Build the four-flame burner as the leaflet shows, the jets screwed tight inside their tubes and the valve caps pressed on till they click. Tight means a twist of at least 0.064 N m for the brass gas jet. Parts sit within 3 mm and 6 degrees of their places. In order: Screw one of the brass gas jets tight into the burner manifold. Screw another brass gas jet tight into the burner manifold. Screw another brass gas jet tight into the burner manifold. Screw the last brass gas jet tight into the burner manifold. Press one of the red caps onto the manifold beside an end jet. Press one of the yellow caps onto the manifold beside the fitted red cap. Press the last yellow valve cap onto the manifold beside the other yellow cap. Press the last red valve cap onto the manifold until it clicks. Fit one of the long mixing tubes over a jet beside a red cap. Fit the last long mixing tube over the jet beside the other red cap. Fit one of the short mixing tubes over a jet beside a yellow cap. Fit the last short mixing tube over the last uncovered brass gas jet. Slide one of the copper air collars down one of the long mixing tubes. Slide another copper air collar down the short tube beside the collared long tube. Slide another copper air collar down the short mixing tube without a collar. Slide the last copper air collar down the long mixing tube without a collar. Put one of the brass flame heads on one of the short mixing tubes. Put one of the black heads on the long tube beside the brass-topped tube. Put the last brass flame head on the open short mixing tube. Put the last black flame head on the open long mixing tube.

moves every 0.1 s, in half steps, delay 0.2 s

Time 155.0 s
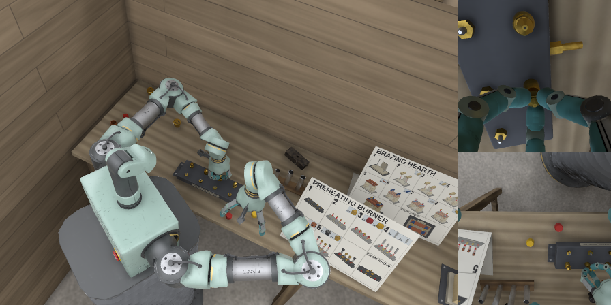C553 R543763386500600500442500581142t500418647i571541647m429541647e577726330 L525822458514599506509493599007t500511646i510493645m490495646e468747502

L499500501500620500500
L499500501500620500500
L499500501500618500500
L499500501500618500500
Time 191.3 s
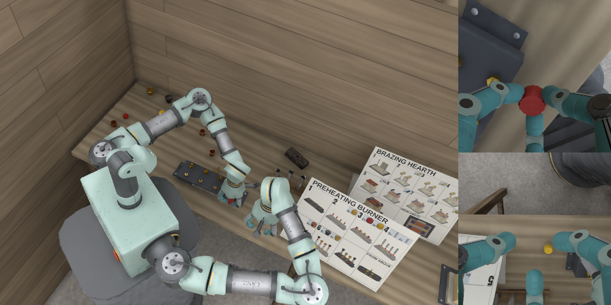C553 R556774381500600500442500581041t500471647i525514647m475514647e577733317 L535818429500600500563500422019t500516646i517490646m485491646e494733480

L499510535500452500500
L499512516500472500500
L497508506
hold
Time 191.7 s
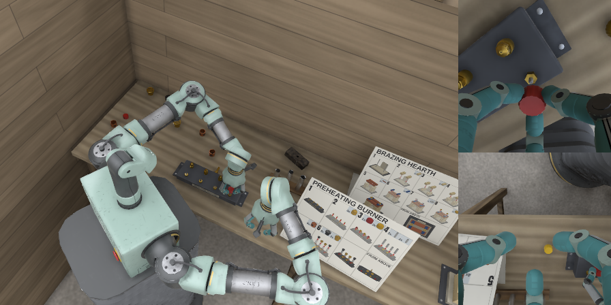C553 R556774381500600500442500581041t500471647i525514647m475514647e577733317 L535816438500600500587500450019t500516646i517490646m485491646e489733485

hold
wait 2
L497502500501500501500
L499506499503500503500
L497510497
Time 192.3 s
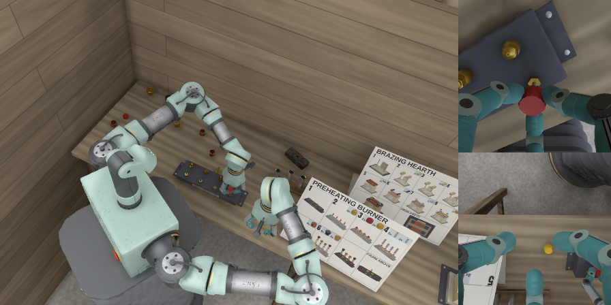C553 R556774381500600500442500581041t500471647i525514647m475514647e577733317 L535818439499600500591500458019t500516646i517490646m485491646e489734486

L497510497504500501500
L497510497504500501500t500487494i479510488m518509490
L499510499
L497510500
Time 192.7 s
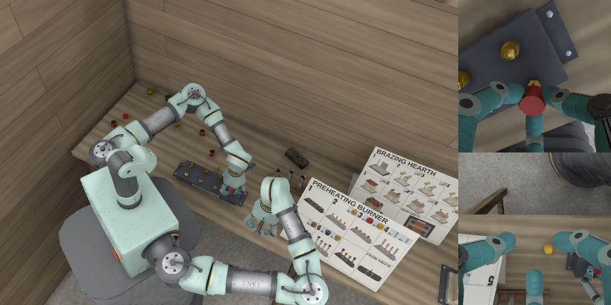C553 R556774381500600500442500581041t500471647i525514647m475514647e577733317 L536819439498600501591502458019t500516646i517490646m485491646e490735485

L497510500
L497510500
L497512500
L497512500
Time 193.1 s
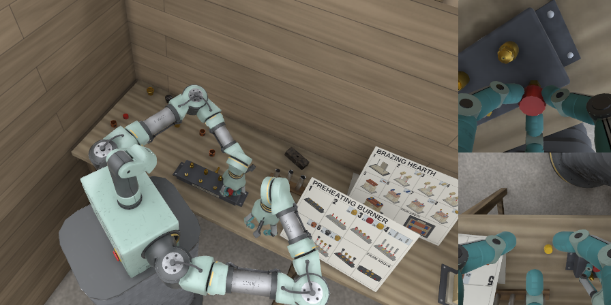C553 R556774381500600500442500581041t500471647i525514647m475514647e577733317 L536821439497600503591503458019t500516646i517490646m485491646e491736484

L497510500
L497508500
L497506500
hold
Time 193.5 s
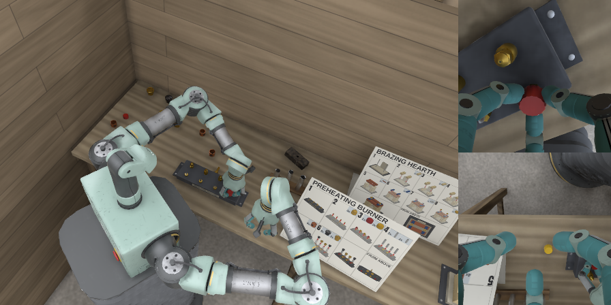C553 R556774381500600500442500581041t500471647i525514647m475514647e577733317 L536824439497600503591503458019t500516646i517490646m485491646e491737483

hold
hold
L496504501
L496508501
L496510501
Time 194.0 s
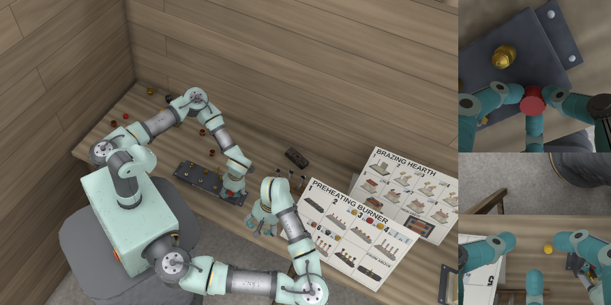C553 R556774381500600500442500581041t500471647i525514647m475514647e577733317 L536825439498600503591503458019t500516646i517490646m485491646e492738483

L496512501
L496512501
hold
L497510500
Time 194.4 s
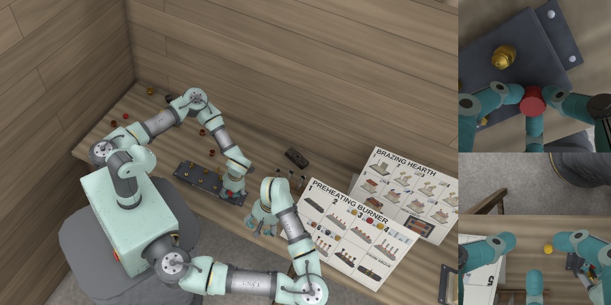C553 R556774381500600500442500581041t500471647i525514647m475514647e577733317 L536825439498600503591503458019t500516646i517490646m485491646e492738483

hold
L497506500
L496502501
L496496501
L496494501
L497494500
hold
